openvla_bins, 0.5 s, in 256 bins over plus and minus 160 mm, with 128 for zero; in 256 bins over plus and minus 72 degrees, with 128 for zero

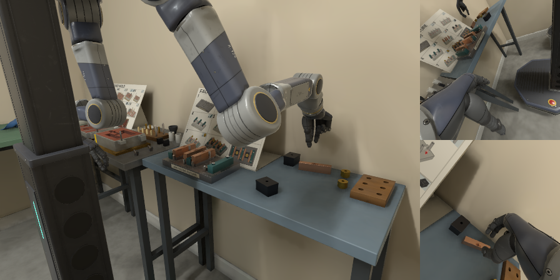R 339 2 846, 12 93 36, 59 -36 72, 29, tips 15 25 124, 23 69 125, 6 68 126, -10 40 66, -22 39 60. L -462 106 961, 4 95 30, -100 4 1, 96, tips 15 12 123, 21 -106 124, 4 -106 125, -13 -107 122, -28 -104 102. Base. Camera 1203, -4 -95 -30

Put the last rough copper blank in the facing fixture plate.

145 164 145 129 115 125 76 128 128 128 128 128 128 128 128 128 128 128 128 128 128 128 128 128 128 128 128 128 255 128 128 128 128 128 128 128 128 128 128 128 128 128 128 128 128 128 128
